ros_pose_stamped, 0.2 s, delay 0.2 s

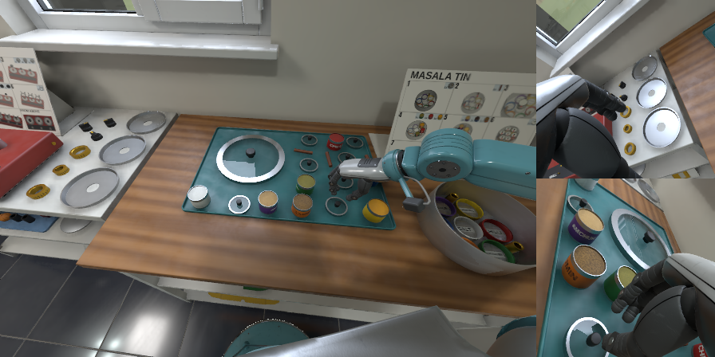R 417 -265 80, 3 3 -100, 75 66 4, 22, tips 15 28 125, 24 65 125, 6 65 125. L 387 416 398, 0 0 -100, -100 0 0, 96, tips 15 12 123, 21 -106 124, 4 -106 125. Base. Head -11 50. Camera 168 -15 495, 62 -13 -77, -20 -98 0
right_pose: {position: {x: 0.4171, y: -0.2650, z: 0.0800}, orientation: {x: 0.415, y: 0.910, z: 0.020, w: 0.010}}
right_gripper: {position: 0.0224}
right_thumb: {thumb_x: 0.0146, thumb_y: 0.0279, thumb_z: 0.1247}
right_index: {index_x: 0.0239, index_y: 0.0654, index_z: 0.1255}
right_middle: {middle_x: 0.0063, middle_y: 0.0653, middle_z: 0.1250}
left_pose: {position: {x: 0.3867, y: 0.4155, z: 0.3982}, orientation: {x: -0.707, y: 0.708, z: -0.001, w: 0.000}}
left_gripper: {position: 0.0960}
left_thumb: {thumb_x: 0.0151, thumb_y: 0.0120, thumb_z: 0.1231}
left_index: {index_x: 0.0212, index_y: -0.1056, index_z: 0.1242}
left_middle: {middle_x: 0.0041, middle_y: -0.1062, middle_z: 0.1253}
base: {forward: 0.0000, left: 0.0000, turn_left: 0.000}
head: {pan: -0.199, tilt: 0.881}

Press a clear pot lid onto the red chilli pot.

right_pose: {position: {x: 0.4189, y: -0.2666, z: 0.0454}, orientation: {x: 0.415, y: 0.910, z: 0.020, w: 0.010}}
right_gripper: {position: 0.0226}
right_thumb: {thumb_x: 0.0147, thumb_y: 0.0280, thumb_z: 0.1248}
right_index: {index_x: 0.0235, index_y: 0.0651, index_z: 0.1250}
right_middle: {middle_x: 0.0062, middle_y: 0.0657, middle_z: 0.1245}
base: {forward: -0.0001, left: -0.0002, turn_left: 0.000}
